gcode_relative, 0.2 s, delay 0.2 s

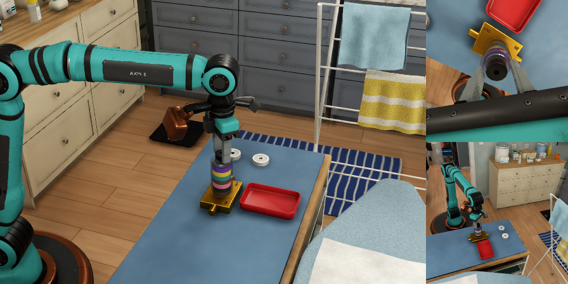R 741 -68 163, 0 0 -100, 41 -91 0, 46. Camera 759 -1250 937, -3 85 -53, 100 3 -1

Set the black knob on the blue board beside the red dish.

G91 G1 X-0.2 Y0.4 Z-0.3 A0.0 B0.0 C0.0 S5.8
